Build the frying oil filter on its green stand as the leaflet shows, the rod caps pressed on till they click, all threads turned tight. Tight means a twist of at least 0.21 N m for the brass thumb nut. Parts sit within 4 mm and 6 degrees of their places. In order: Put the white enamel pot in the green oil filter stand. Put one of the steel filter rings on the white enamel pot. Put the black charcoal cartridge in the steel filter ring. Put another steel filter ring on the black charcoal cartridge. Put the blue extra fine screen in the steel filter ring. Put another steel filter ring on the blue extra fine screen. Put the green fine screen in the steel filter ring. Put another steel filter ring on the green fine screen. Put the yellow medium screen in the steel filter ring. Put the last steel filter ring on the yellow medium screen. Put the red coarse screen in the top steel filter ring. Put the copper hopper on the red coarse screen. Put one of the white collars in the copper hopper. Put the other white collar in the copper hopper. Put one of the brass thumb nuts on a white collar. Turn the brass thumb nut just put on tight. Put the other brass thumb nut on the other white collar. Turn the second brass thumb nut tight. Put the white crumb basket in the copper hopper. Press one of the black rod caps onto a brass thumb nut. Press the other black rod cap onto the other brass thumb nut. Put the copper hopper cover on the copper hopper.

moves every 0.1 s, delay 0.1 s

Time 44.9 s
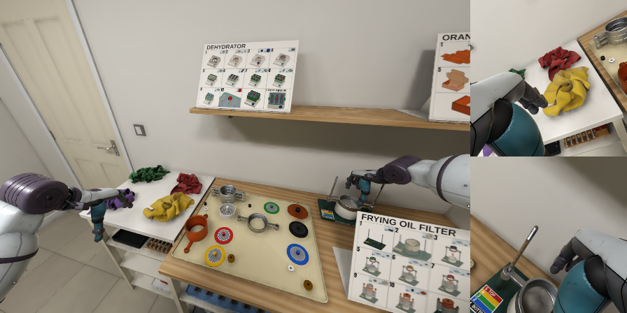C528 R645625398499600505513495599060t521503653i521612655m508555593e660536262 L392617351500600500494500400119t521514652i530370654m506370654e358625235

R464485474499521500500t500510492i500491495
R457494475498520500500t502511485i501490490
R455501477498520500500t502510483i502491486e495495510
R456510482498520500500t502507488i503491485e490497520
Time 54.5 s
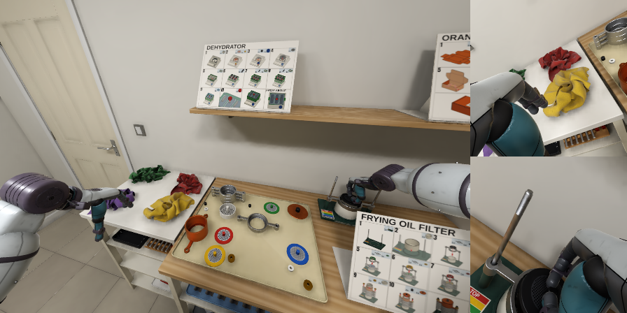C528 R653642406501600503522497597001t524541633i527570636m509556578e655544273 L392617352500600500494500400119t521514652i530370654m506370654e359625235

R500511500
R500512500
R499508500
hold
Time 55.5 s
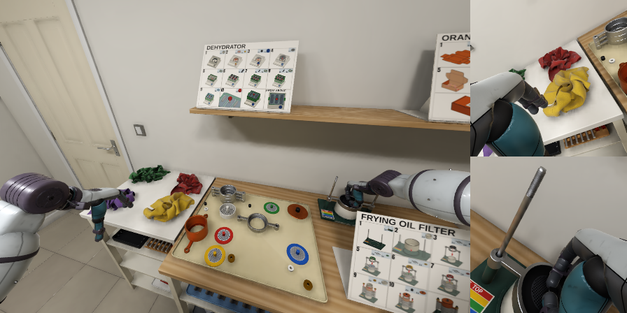C528 R653647406501600504522496598001t524542633i527570636m509556578e654547274 L392617352500600500494500400119t521514652i530370654m506370654e358625235

hold
Rt500499500i500501500
Rt500499500i500501500
Rt500496500i499503500
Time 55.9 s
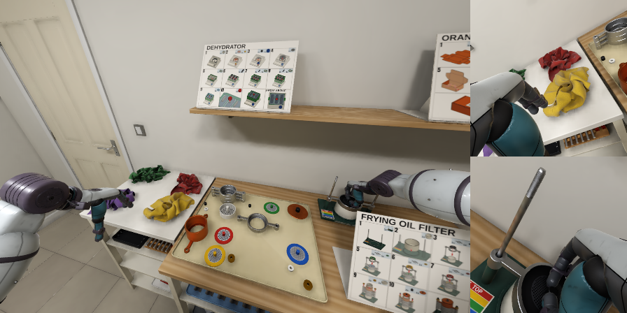C528 R653647406501600504522496598003t524540633i527572636m509556578e654547274 L392617352500600500494500400119t521514652i530370654m506370654e358625235

Rt500494500i499507499m500499504
Rt500494500i499506499m500498508
Rt500495501i500503500m500498509
Rm500500509
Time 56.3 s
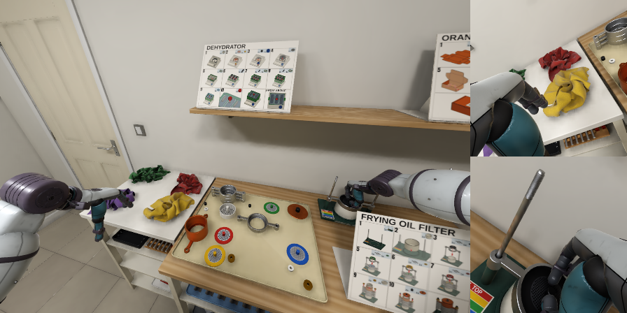C528 R653646406501600504522496598010t524536633i526579635m509554584e654547274 L392617352500600500494500400119t521514652i530370654m506370654e358625236

Rm500501506
Rm500501504
Rm500500502
hold
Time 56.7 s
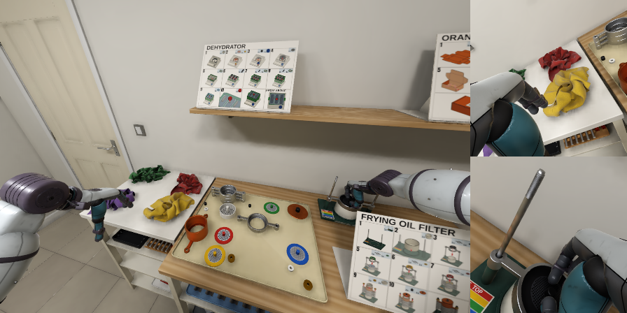C528 R653646406501600504522496598011t524535633i526579636m509554592e654547274 L392617352500600500494500400119t521514652i530370654m506370654e358625235

Rt500499501m500500501
R501495500
R501484500t501500500e502489497
R500468500t500501500e504482493
R497454499t500502499e505478490
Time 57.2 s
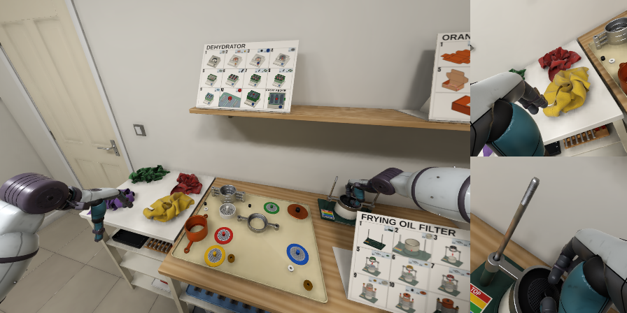C528 R653640405501600504522495598012t525535634i526579636m509554593e655543272 L392617351500600500494500400119t521514652i530370654m506370654e358625235

R494446499t500503500e504476489
R489444499t500503500e503474490
R483447498e502475491
R474453496e501477493
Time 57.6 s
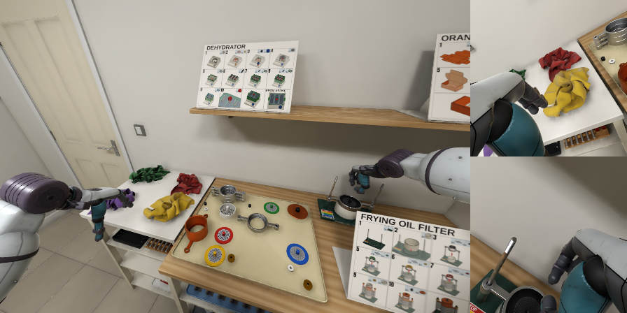C528 R650621405501600505522495597009t524537634i526579636m509554593e656536269 L392617352500600501494501400119t521514652i530370654m506370654e358625236

R464459496500499500500e499478494
R454472494500497500500e498482498
R447488492500496500500e497489502
R444502492499496500500e496495506
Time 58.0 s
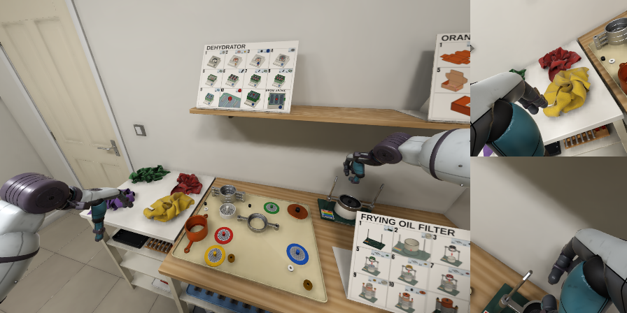C528 R634607403502600505519494598008t524538634i526579636m509554593e657527266 L392617352500600500494500400119t521514652i530370654m506370654e358625236

R444508493500496500500e494497509
R445515492500496500500e493500512
R445517492500497501500e492502514
R445517492500497501500e491503516
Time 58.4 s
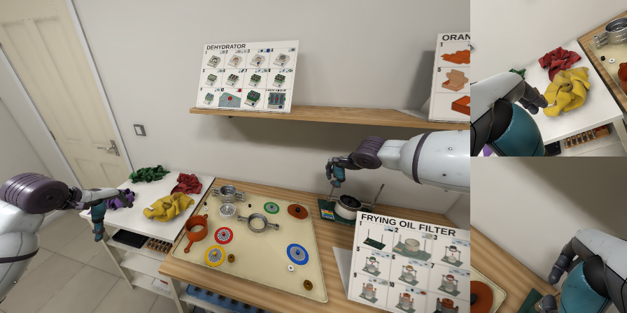C528 R612611399502600506514494599008t524538634i526579636m509554593e654526269 L392617352500600500494500400119t521514652i530370654m506370654e358625235

R446518492500497500500e489504518
R446519492500497500500e488506520
R446519492500497501500e487507521
R446520492500497501500e486508522
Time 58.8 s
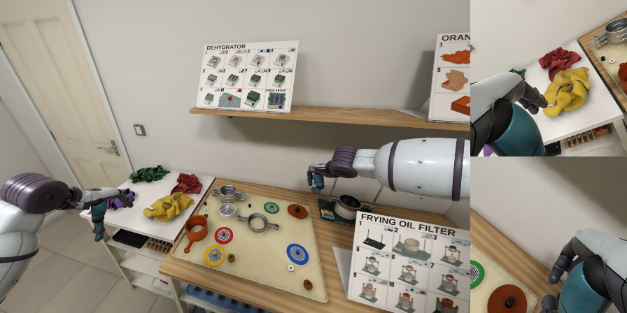C528 R588619396501600506510494599008t524538634i526579636m509554593e649528278 L392617352500600500494500400119t521514652i530370654m506370654e358625235

R446520492500497500500e484509523
R447520493500497500500e482510524
R447521492500497500500e481512525
R447522492500497501500e480514526
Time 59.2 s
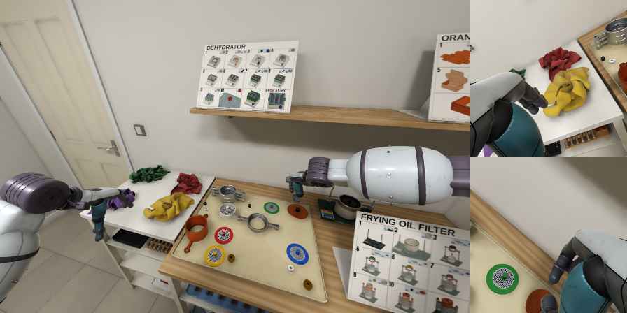C528 R569626393501600506507494600008t524538634i526579636m509554593e644531286 L392617352500600500494500400119t521514652i530370654m506370654e358625236

R447522492501496501500e478515526
R448523493501496500500e477515526
R449523493501496500500e475516525
R450525492500497500500e474519525
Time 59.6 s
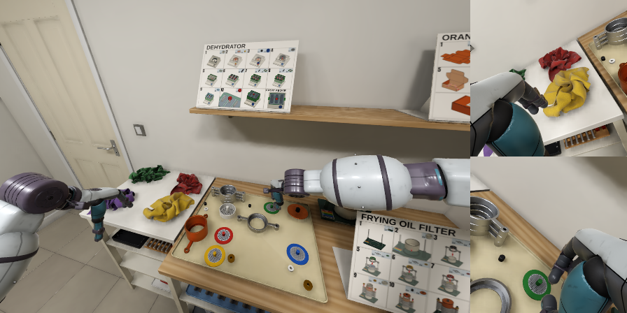C528 R545636389500600507501493600008t524538634i526579636m509554593e632538299 L392617351500600500494500400119t521514652i530370654m506370654e358625235

R457523494e476518521
R469522495500499500500e481517516
R482516497e489512509
hold
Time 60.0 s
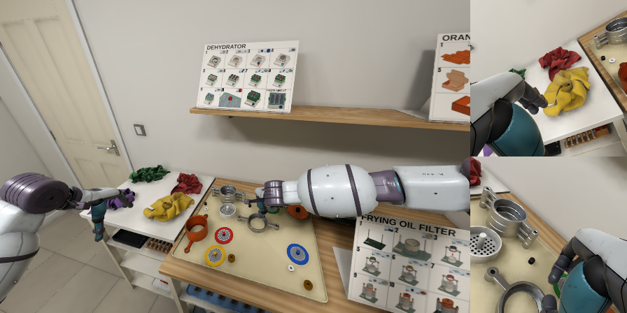C528 R532644387500600507499493600008t524538634i526579636m509554593e625544305 L392617352500600500494500400119t521514652i530370654m506370654e359625235

hold
R501500500
hold
hold
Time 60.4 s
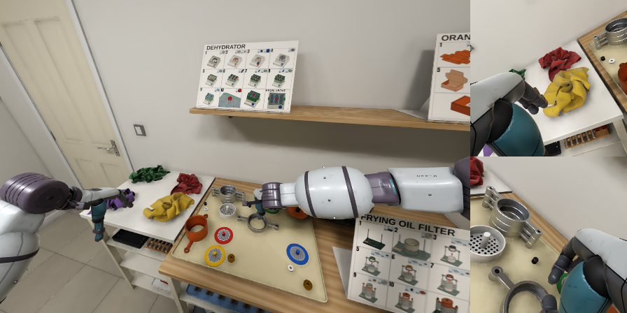C528 R531645387500600507499493600008t524538634i526579636m509554593e624545306 L392617352500600501494501400119t521514652i530370654m506370654e358625236

hold
Rt500499501i499501502m500500501
Rt500491510i499512512m499501514
Rt500474519i500531519m498515539
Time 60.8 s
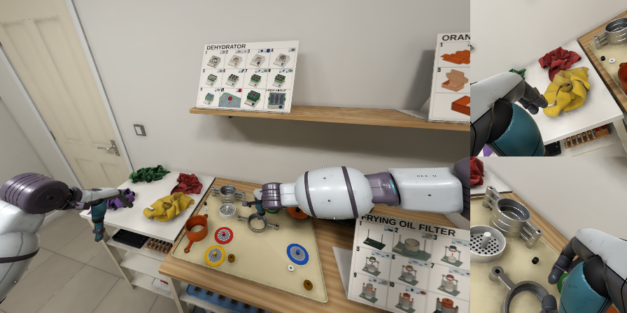C528 R531645387500600507499493600010t524537635i526580638m508554594e624545306 L392617352500600500494500400119t521514652i530370654m506370654e358625235

Rt499461517i505542514m499550555
Rt498461507i508534504m501565544
Rt498475500i507517499m502551519
Rt498488498i504507498m502527501
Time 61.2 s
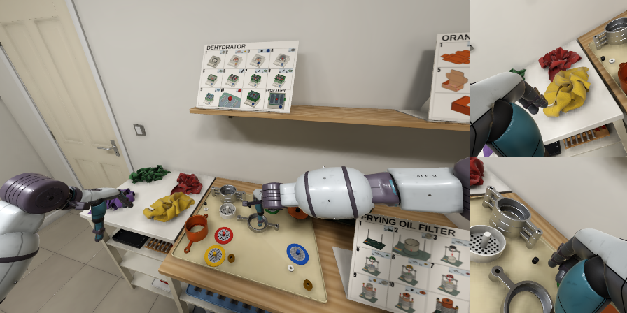C528 R531645387500600507499493600111t523490653i532628654m508616655e624545306 L392617352500600500494500400119t521514652i530370654m506370654e358625235

Rm501514499
hold
hold
hold
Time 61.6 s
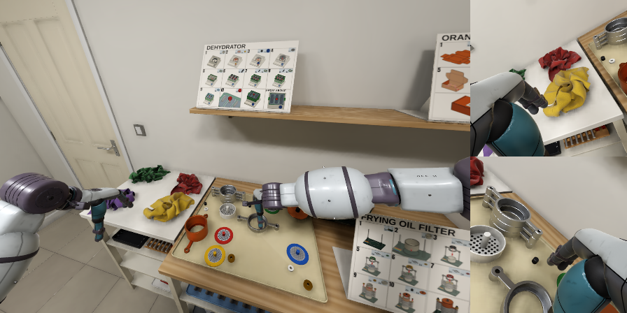C528 R531645387500600507499493600119t521487652i533625655m509630654e624545306 L392617352500600500494500400119t521514652i530370654m506370654e358625235

hold
R500509500t500503501i500502499m500499500
R500520500t500504501i500503499
R500530500t500508502i500502499m500498500e497520503
R500531500t500501500i501504499e496520503
R500526500m500498500e497516502
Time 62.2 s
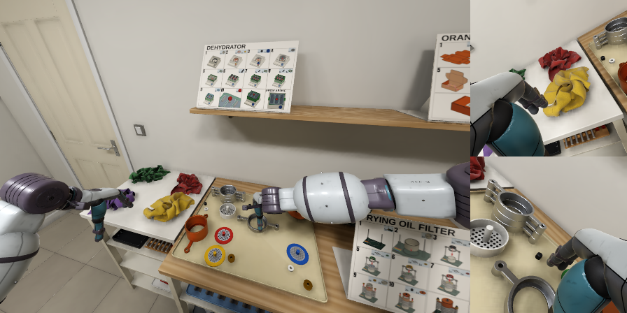C528 R531652387500600507499493600114t522491653i533623656m509629654e623550306 L392617352500600500494500400119t521514652i530370654m506370654e358625235

R500520500i500503499m500498500e498513501
R500514500e498510500
R500512499e499508500
R500507500e499505500
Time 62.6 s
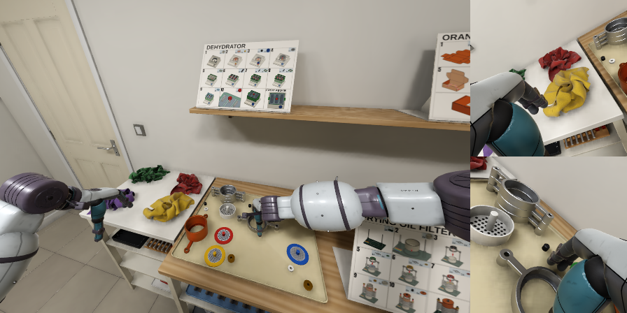C528 R532661387500600507499493600116t522490653i533626655m509627654e622556307 L392617352500600500494500400119t521514652i530370654m506370654e358625235

Re500503500
hold
hold
hold
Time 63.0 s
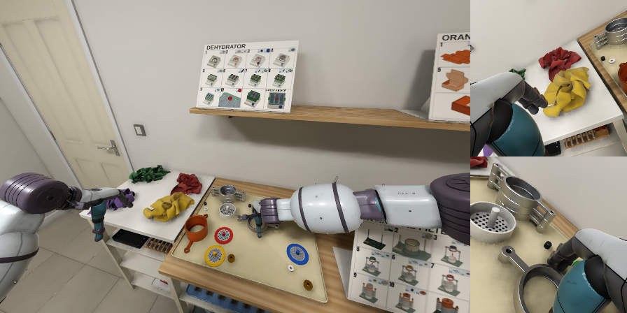C528 R532663387500600507499493600116t522490653i533626655m509626654e621557307 L392617352500600500494500400119t521514652i530370654m506370654e358625235

Rt500505501i500498500m500496500
Rt500507501i500496500m500495500
Rm500495500
Rt499504500i501497500m500495500
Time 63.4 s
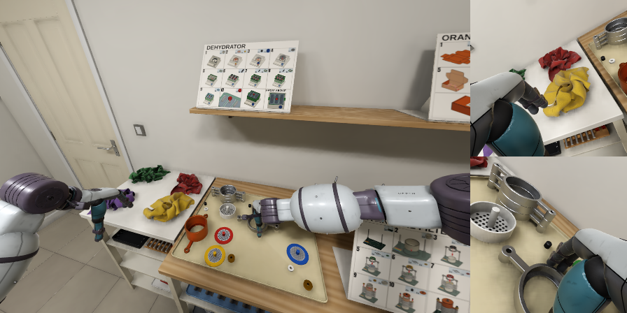C528 R532663387500600507499493600105t522496654i533622655m509622654e621557307 L392617352500600500494500400119t521514652i530370654m506370654e358625235

Rt499503499i500496499m500495500
Rm500499500
Ri500496500m500501500
Rt500505501i500498501m500497500
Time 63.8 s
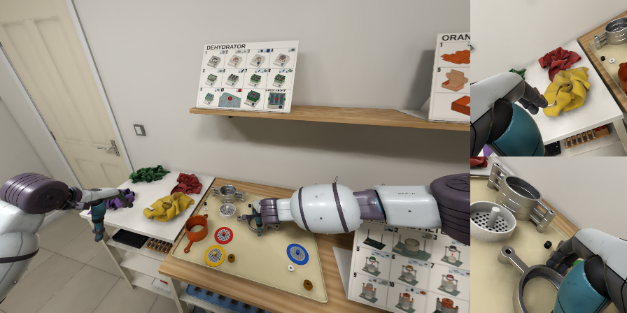C528 R532663387500600507499493600099t521499653i534618655m509619654e621557307 L392617352500600500494500400119t521514652i530370654m506370654e358625235

Rt501516501i500493501m500491500
Rt501526501i499488501m500487500
Rt501528500i499486501m500487499
Rt501529500i499486501m500485499
hold
Ri499486501
hold
R501498500
R504490500
R511479500e511484494
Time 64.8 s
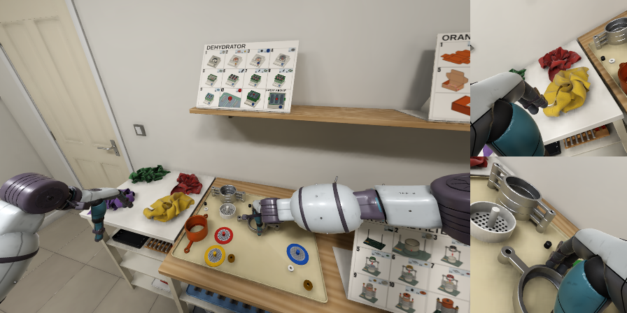C528 R532662387500600507499493600096t521501653i534617655m509617654e621557307 L392617352500600500494500400119t521514652i530370654m506370654e358625235

R525470501e520475486
R538467500e528472479
R548466501e532473472
R551469500500501501500e532475470
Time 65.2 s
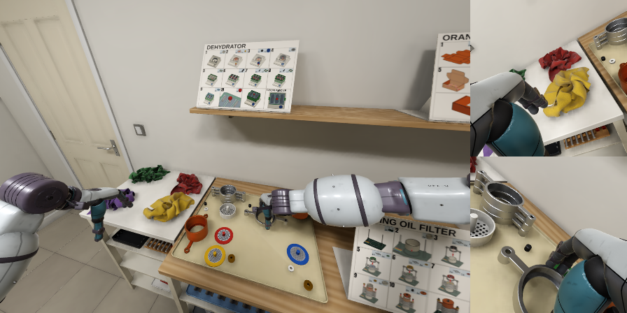C528 R545649388500600507499493600096t521501653i534617655m509617654e632546299 L392617352500600500494501400119t521514652i530370654m506370654e359625235

R552470501e531476469
R552472501500501500500e529477469
R552473500e527479468
R552470501e524479467
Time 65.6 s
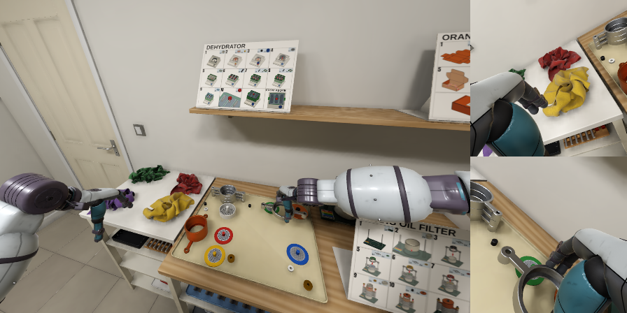C528 R566637388500600508500492600096t521501653i534616655m509617654e644537286 L392617351500600501494501400119t521514652i530370654m506370654e358625235

R552471501e522480467
R553472500501501500500e520482468
R553473500e519483468
R553472500e517484469
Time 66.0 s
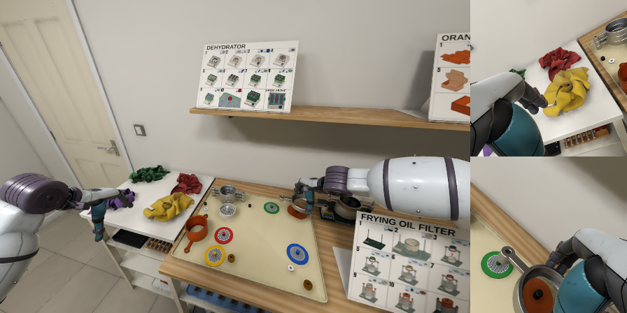C528 R585628388500600509501491600096t521501653i534616655m509617654e651532277 L392617352500600500494500400119t521514652i530370654m506370654e358625235

R552471501e517493468
R552471500e518501467
R552472500e515499470
R553474500e512496474
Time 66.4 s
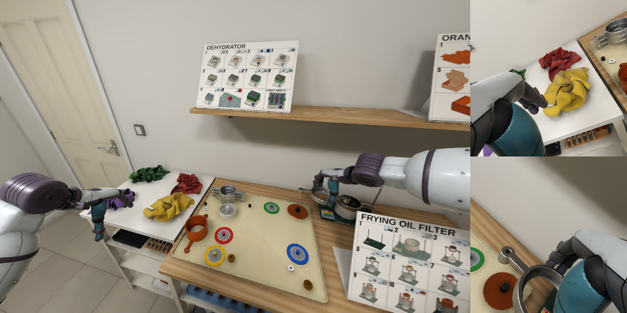C528 R606616389500600509501491600096t521501653i534617655m509617654e658529264 L392617352500600501494501400119t521514652i530370654m506370654e359625235

R553473503501501500500e509494478
R554475506e507496482
R555478509e504497488
R554480510500501499500e503499492
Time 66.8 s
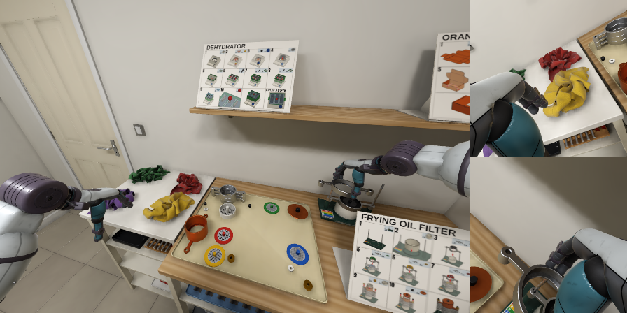C528 R630605391500600510502490600096t521501653i534616655m509617654e663527253 L392617352500600501494501400119t521514652i530370654m506370654e358625235

R553481511e502501495
R549484512e501504499
R535492517e497504508
R520505522e493505518
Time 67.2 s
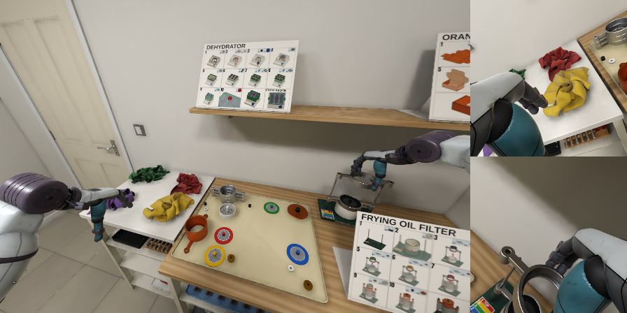C528 R649599396500600510502490599096t521501653i534616655m509617654e663528253 L392617352500600501494501400119t521514652i530370654m506370654e358625236

R509513524e491506524
R505511523e491505522
R503505515e494503513
Re497500505
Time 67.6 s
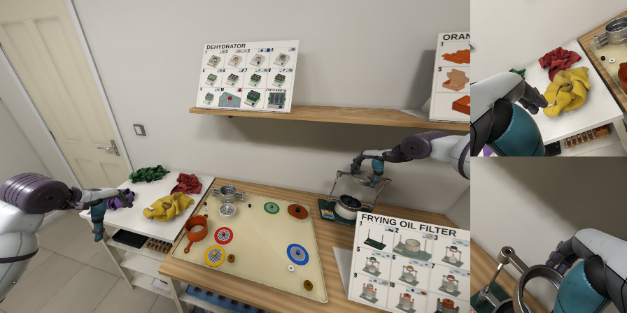C528 R652603403500600509502491600096t521501653i534617655m509617654e660530260 L392617351500600500494500400119t521514652i530370654m506370654e358625235

R501500499
hold
R500500499501500500500
hold
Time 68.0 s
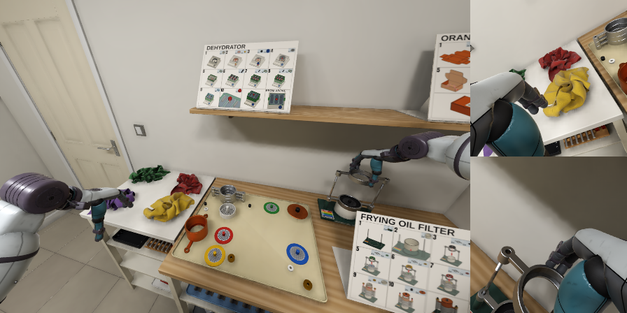C528 R652603404500599510502490599096t521501653i534616655m509617654e659530262 L392617352500600500494500400119t521514652i530370654m506370654e358625236

R500500501
R499501500
R499503500499500500500
hold
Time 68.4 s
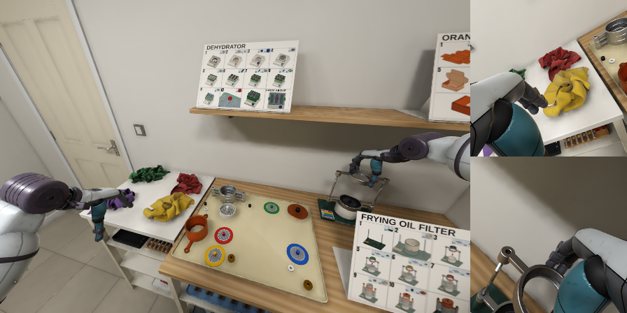C528 R652604404500599510502490599096t521501653i534616655m509617654e660530262 L392617352500600500494500400119t521514652i530370654m506370654e358625235

R499501500
hold
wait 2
R501503500499500500500
R501506500498500500500
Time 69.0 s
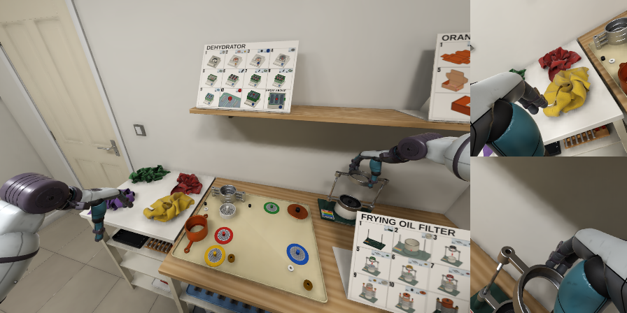C528 R652604404500600510502490600096t521501653i534616655m509617654e659530262 L392617352500600500494500400119t521514652i530370654m506370654e358625235

R500507501498499500500
R499505501498499500500
R500504500499500500500
hold
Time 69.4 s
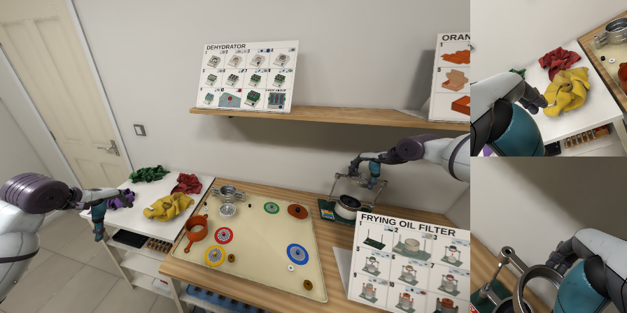C528 R652607404500600507502493600096t521501653i534616655m509617654e659531263 L392617352500600500494500400119t521514652i530370654m506370654e358625235

hold
hold
hold
R500505500499500500500
R500511501
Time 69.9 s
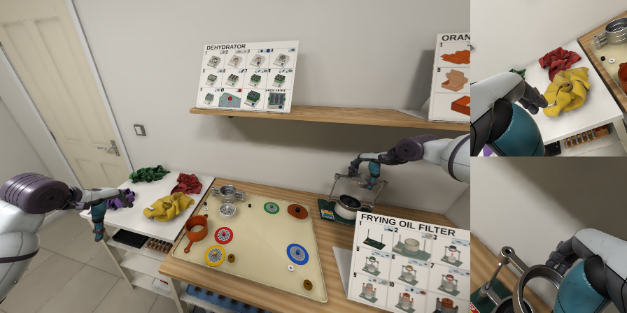C528 R652607404500600507502493600096t521501653i534616655m509617654e659532264 L392617352500600500494500400119t521514652i530370654m506370654e358625235

R500520501499500501500
R500525500e499508505
R500530499e499509505
R500533499e499512506
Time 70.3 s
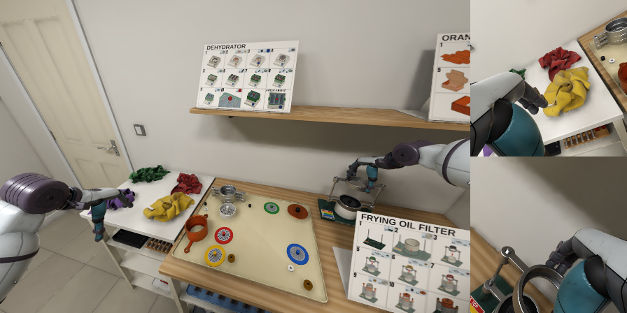C528 R652616404499600505502495600096t521501653i534616655m509617654e658535266 L392617352500600500494500400119t521514652i530370654m506370654e358625235

R500534500e498514506
R500534500e498514507
R500532500e498514506
R500531499e498513506
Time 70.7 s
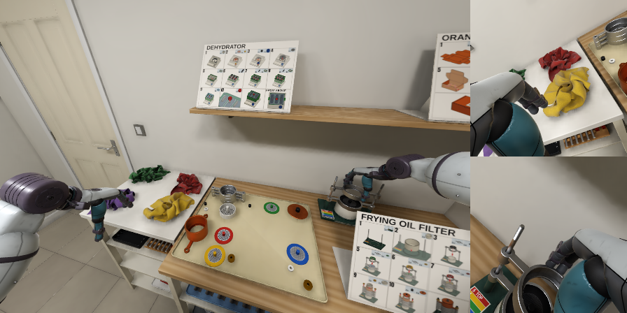C528 R652627405499600505502495600096t521501653i534616655m509617654e657539268 L392617352500600501494501400119t521514652i530370654m506370654e358625235

R499523500
R499515500
R500508499
hold
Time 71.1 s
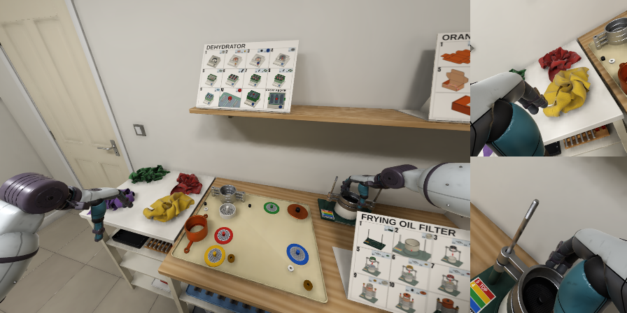C528 R651638404499600505502495600096t521501653i534616655m509617654e656544270 L392617352500600500494500400119t521514652i530370654m506370654e358625235

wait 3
R500501500t500514501i499493501m500493500
Rt500501500i500500501m500499500
Rt500499500i500501500m500501500
hold
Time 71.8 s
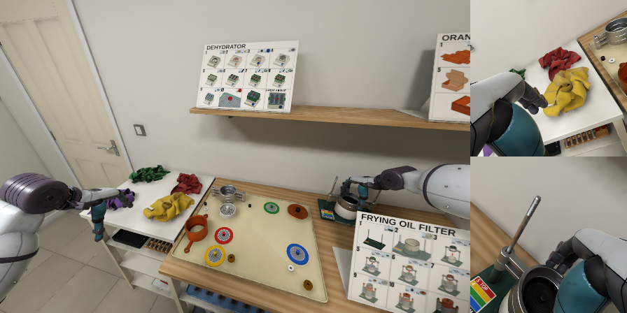C528 R652638404500600506502494600098t521499653i534618655m509618654e657544270 L392617352500600500494500400119t521514652i530370654m506370654e358625235

R500500500t500499500i500501500m500501500
Ri500501500
Rt500495500i500505500m500505500
Rt500493500i500507500m500508500
Rt500494500i500505500m500506500
Rt500497500m500502500
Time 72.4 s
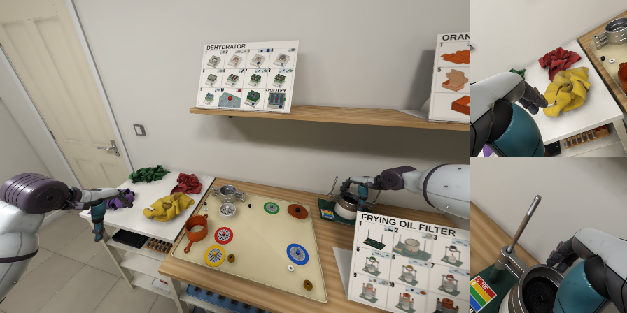C528 R652638404500600506502494600110t521493653i534624655m509624654e657544270 L392617352500600500494500400119t521514652i530370654m506370654e358625235

hold
hold
hold
hold
R500488500
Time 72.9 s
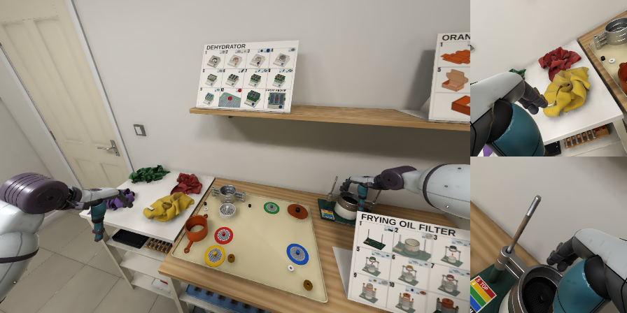C528 R652638404500600506502494600115t521490653i534626655m509626654e657544270 L392617352500600500494500400119t521514652i530370654m506370654e358625235

R500474500t500501500i500499500m500498500
R498456499t500505500i500495500m500494500e503479491
R495448497t500508500i500492500m500491500e503474490
R490443494t500510500i500491500m500490501e504472487
